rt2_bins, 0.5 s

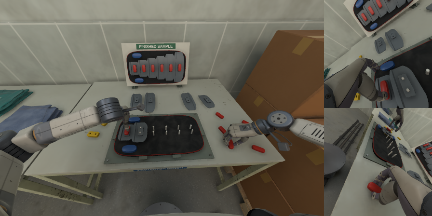R 386 -382 16, 0 1 -100, 33 95 1, 21, tips 15 25 125, 24 61 126, 6 61 126, -10 40 66, -22 39 60. L 503 152 87, 0 -1 -100, -98 -19 0, 71, tips 15 -3 124, 24 -90 126, 7 -90 125, -10 -40 60, -22 -40 54. Base. Head -4 44. Camera 132 -5 538, 72 -5 -69, -7 -100 0

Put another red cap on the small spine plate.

0 135 164 179 127 128 137 243 129 136 126 128 124 127 128 124 126 128 128 124 129 129 125 162 219 128 128 128 192 63 128 128 128 128 128 128 128 128 128 128 128 131 128 128 130 128 128 128 128 128
